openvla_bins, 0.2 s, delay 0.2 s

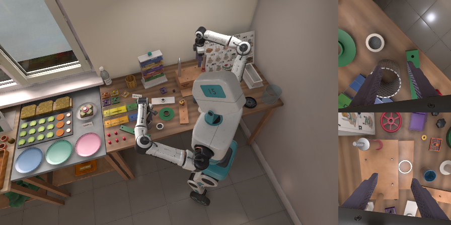R 226 -394 1555, 6 54 84, 10 84 -54, 75. L -148 77 1465, 6 55 84, -37 79 -49, 57. Base. Camera 1391, -5 -54 -84

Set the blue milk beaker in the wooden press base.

127 165 133 126 105 90 149 128 128 128 128 128 128 113 128 128 128
